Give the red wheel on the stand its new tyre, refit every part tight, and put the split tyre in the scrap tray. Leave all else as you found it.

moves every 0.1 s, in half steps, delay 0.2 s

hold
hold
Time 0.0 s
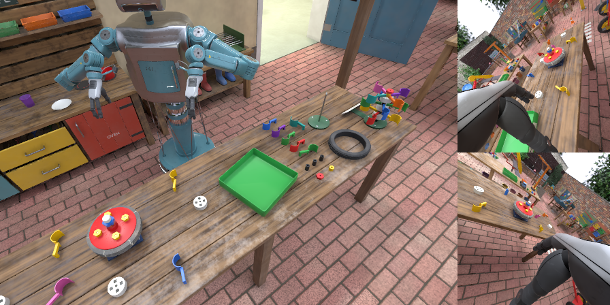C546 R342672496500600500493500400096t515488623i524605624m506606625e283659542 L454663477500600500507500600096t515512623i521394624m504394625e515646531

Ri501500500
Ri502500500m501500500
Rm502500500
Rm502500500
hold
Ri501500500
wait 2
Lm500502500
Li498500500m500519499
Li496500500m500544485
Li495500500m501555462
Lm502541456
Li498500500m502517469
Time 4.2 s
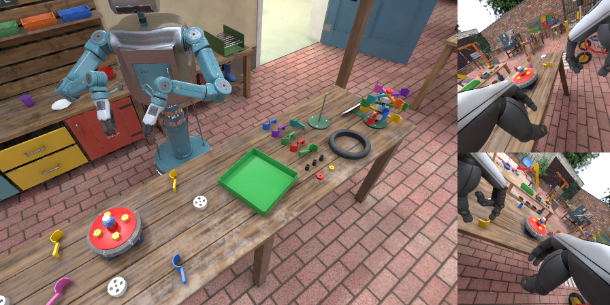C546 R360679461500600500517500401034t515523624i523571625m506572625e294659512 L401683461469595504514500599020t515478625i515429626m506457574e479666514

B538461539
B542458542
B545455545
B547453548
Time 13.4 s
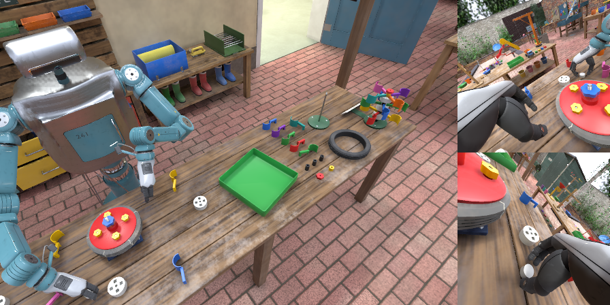C546 R370726311500600500597500475040t515519624i524575625m506574625e293677364 L414691383473595485452500588020t515478625i515429626m506457574e436685470

R480452561515528491500
R478450567517532491500
R478450569517532491500
R478452569517532491500
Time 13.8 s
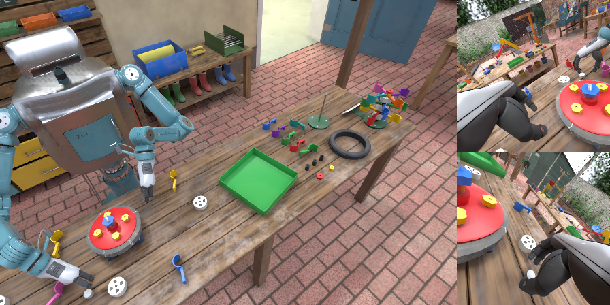C546 R366716322506600508591498459040t515519624i524575625m506574625e281680366 L414691383473595485452500588020t515478625i515429626m506457574e436685470

R478452569517532491500e451500513
R480452567517530491500
R480456561517528491500
R485466547512522493500
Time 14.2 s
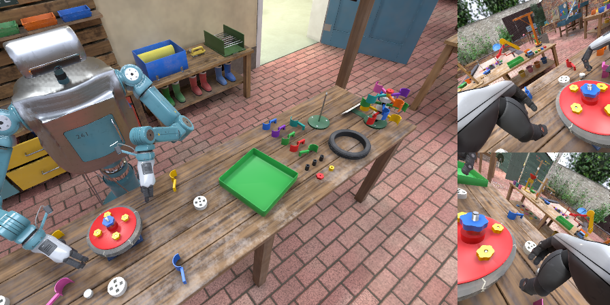C546 R362706337515597516579498438040t515519624i524574625m506574625e270681370 L414691384473595485452500588020t515478625i515429626m506457574e436685470

R490476533508514496500
R495488516506506498500
hold
R500500500
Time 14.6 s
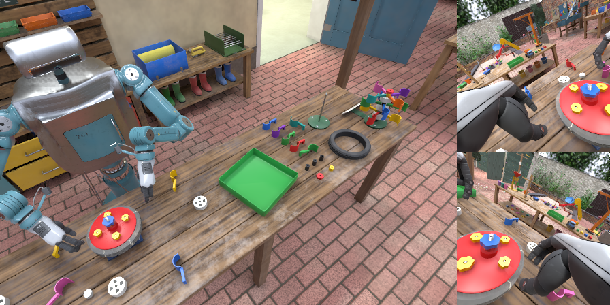C546 R359699346522595521569499428040t515519624i524574625m506574625e266681371 L414691384473595485452500588020t515478625i515429626m506457574e436685470

hold
hold
Rt500496501i499505501m500496498
Rt500487502i497515502m499481487
Rt500477500i495524500m499473471
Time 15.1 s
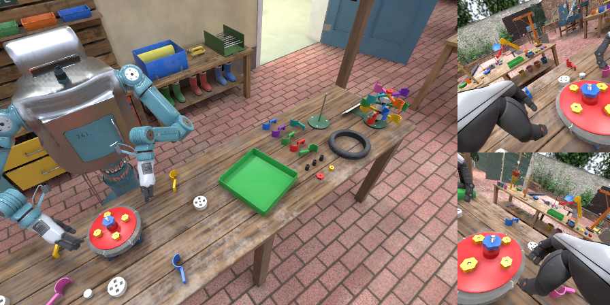C546 R359699346523595522569500428041t515519624i524576626m506574624e266681371 L414691383473595485452500588020t515478625i515429626m506457574e436685470

Rt500474498i494524497m500476457
Rt501481497i494516496m501488468
Rm501499483
Rm500500492
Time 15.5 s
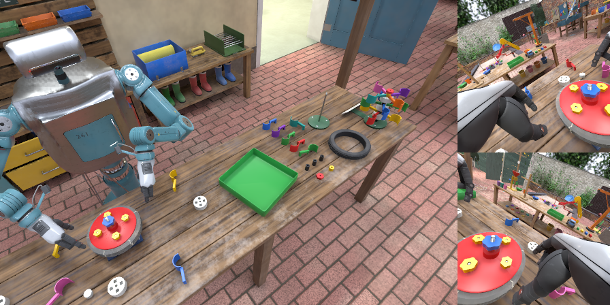C546 R359699346523595522569500428067t515491624i517603625m506544582e266681371 L414691383473595485452500588020t515478625i515429626m506457574e436685470

hold
hold
hold
R515506511t500507501i500492502 L485508491
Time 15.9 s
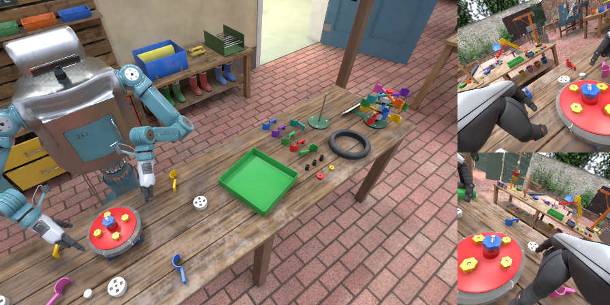C546 R359699346523595522569500428072t516488623i516606623m506544574e266681371 L414691383473595485452500588020t515478625i515429626m506457574e436685470

R533510524t500513501i500486502 L465518480500502500500
R548516537t499516501i499483501 L444532465
R554520541t499514500i499487500 L433540456500502500500
R540526530t500513500i500488500 L425542453500502500500
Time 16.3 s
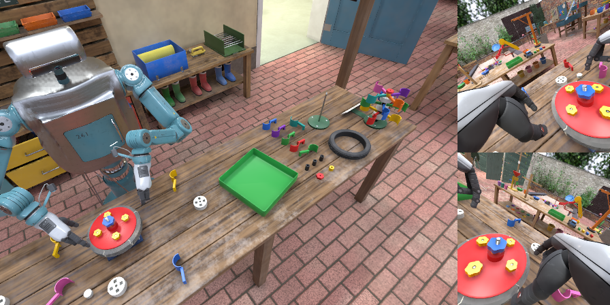C546 R365701351522595522569500428053t516500624i515592625m506544574e272684372 L407695379473595485453500588020t515478625i515429626m506457574e432687466

R519530513t500514500i500487500 L430540458500502500500
R506530502t500513500i500488500 L452538471
R502524502t500510500i500489500 L479536487t501498500i500501500
R500512502t500508500i500495500 L494530496t500498500
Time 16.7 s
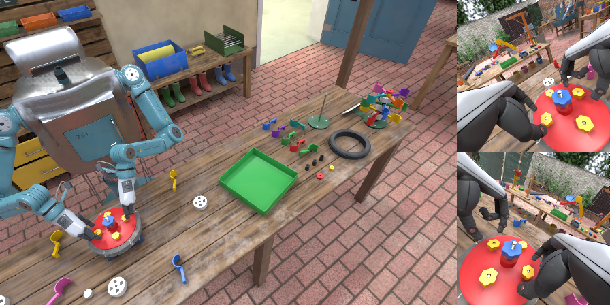C546 R371707355522595522569500428028t515517624i515576625m506544574e276688374 L393703371473595486454499589020t515478625i515429626m506457574e423689460

Rt500501500i500496500 L500522500
Rt500502500 L500512500t500499500
R500500500i500496500
Rt501507498i501491498m501500498
